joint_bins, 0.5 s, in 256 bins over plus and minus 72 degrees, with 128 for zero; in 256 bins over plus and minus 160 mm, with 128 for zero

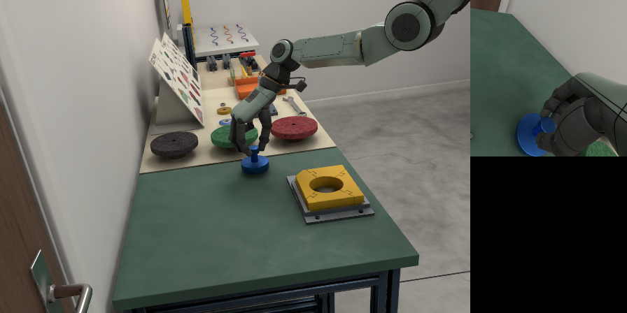R joints 23 32 49 36 -65 -72, 702 -134 72, 1 0 -100, 78 62 1, 23, tips 19 36 148, 31 77 150, 8 78 150, -13 50 70. Torso joints 840. Base. Camera 363 927 582, 32 -85 -43, -95 -30 -10

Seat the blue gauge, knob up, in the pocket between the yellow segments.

128 126 142 125 118 136 17 128 128 128 128 128 128 128 128 128 128 129 127 128 128 128 128
